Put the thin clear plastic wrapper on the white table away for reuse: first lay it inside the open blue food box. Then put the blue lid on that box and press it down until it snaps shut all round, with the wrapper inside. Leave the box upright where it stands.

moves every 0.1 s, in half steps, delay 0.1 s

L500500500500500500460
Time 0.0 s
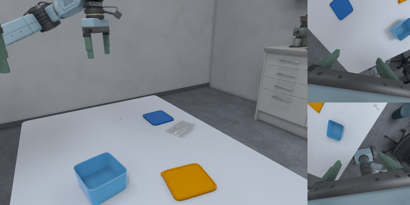C522 R420520334499600500470500404110e372477278 L448527446499600500471500404110e386490482

L522516499499498494500
L558542498499492485500e520524496
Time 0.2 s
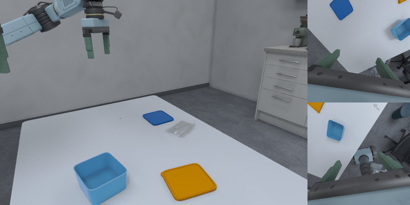C522 R420520334499600500470500404110e372477278 L449527446500600500471500404102e386490482

L580558497498490480500e530536493
L585562497497490479500
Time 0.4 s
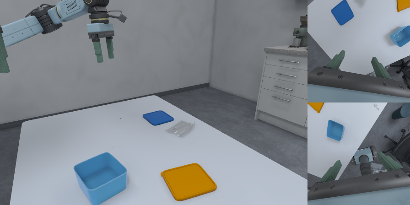C522 R420520334499600500471500404110e372477278 L457533445506600500474501403073e388492481

L585558497498488476500
L587558496497488474500e526524486
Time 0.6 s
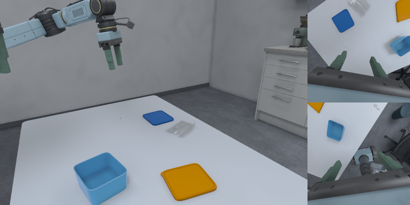C522 R420520334499600500470500404110e372477278 L466540445514599499478502402070e391495480

L587560496495490475500
L585562497496490477500
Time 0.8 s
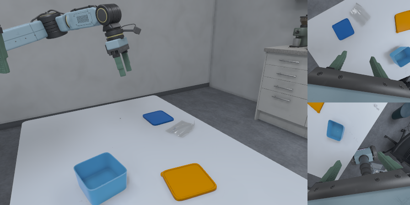C522 R420520334499600500470500404110e372477278 L475546444523597499483503402070e394497478

L583560498498488476500
L580562497498488476500
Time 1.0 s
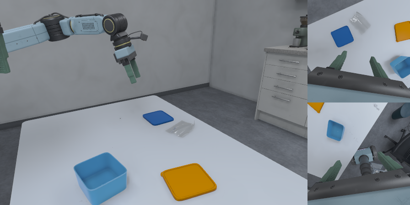C522 R420520334499600500470500404110e372477278 L484553444531595499487503401070e398500476

L580566497498488476500
L579568498498488476500e534522466
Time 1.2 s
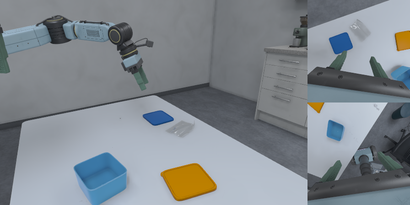C522 R420520334499600500470500404110e372477278 L493560444539592500492504400070e401502473

L574568498498490476500
L574570498497490474500
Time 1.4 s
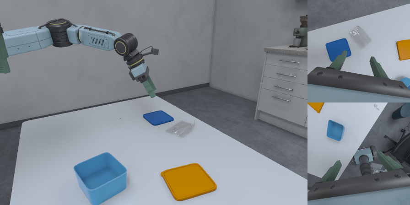C522 R420520334499600500470500404110e372477278 L499566444545589501495504400070e405505469

L572574499497488474500
L567574497496488477500
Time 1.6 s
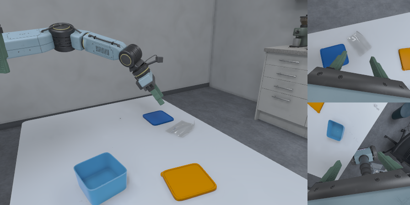C522 R420520334499600500470500404110e372477278 L509576444555584503501503400070e409509465

L564576497496490477500
L564576499498490476500
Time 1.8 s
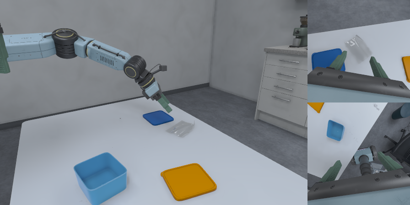C522 R420520334499600500470500404110e372477278 L514582444560580504504502400070e413514459

L546558500498492480500
L520526498
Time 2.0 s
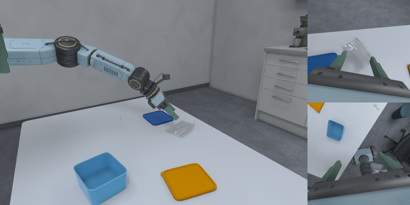C522 R420520334499600500471500404110e372477278 L522592443567574506508500400070e416522452

hold
hold
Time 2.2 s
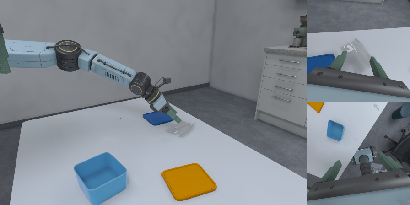C522 R420520334499600500470500404110e372477278 L524594443569572506509500400070e417525450

hold
hold
L499530494
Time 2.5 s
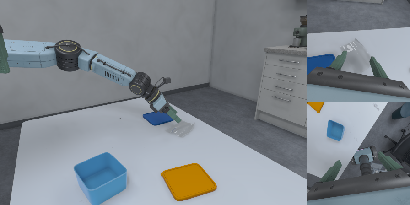C522 R420520334499600500470500404110e372477278 L524594443569572506509500400070e417525450

L496558489e508530473
L497560490
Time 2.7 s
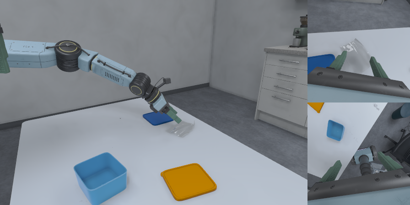C522 R419520334499600500470500404110e372477278 L523596443569572506509500400070e417527448

L500538496500498500500
L497528499
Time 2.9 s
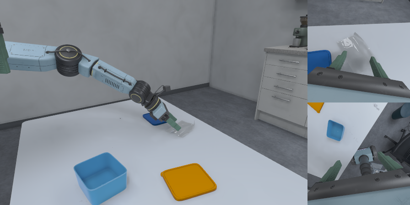C522 R420520334499600500470500404110e372477278 L523601442569572506509500400070e418531445

L500518500
L500512500
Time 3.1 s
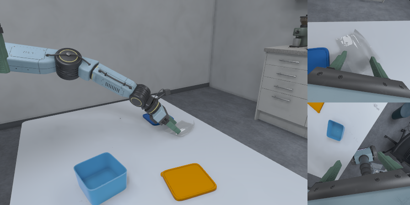C522 R420520334499600500471500404110e372477278 L523605442569572507510500400070e418533444

hold
hold
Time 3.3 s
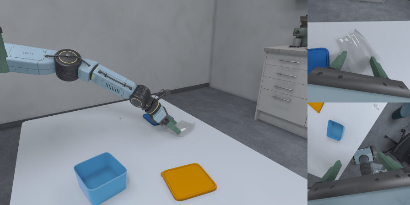C522 R419520334499600500471500404110e372477278 L523606442569572507510500401070e418534443

hold
hold
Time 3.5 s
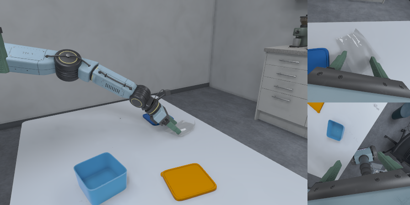C522 R419520334499600500471500404110e372477278 L523606442570571507510501401070e418534443

hold
hold
L496512500498500501490
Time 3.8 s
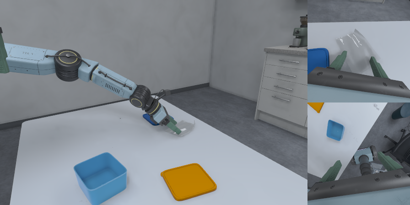C522 R419520334499600500470500404110e372477278 L523606442570571508510501401070e418534443

L496512500498500501490
L497512499499502503490
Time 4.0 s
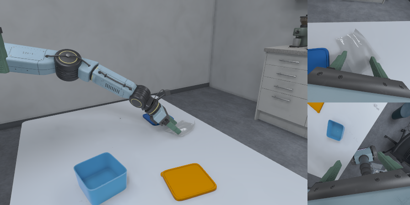C522 R419520334499600500470500404110e372477278 L523606442570571508510501401062e418534443

L496512497497502504490
L496512497497500504490
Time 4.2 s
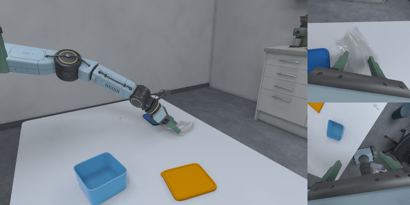C522 R419520334499600500470500404110e372477278 L523606442570571507509501400053e418534443

L496512500499500503490
L496512497498500501490
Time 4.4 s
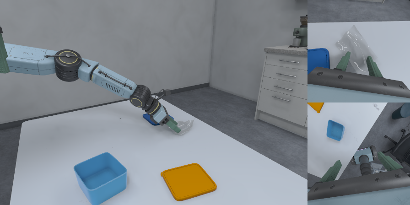C522 R419520334499600500470500404110e372477278 L523606442570571507510500400050e418534443

L496512497498500501490
L496512497499500503490
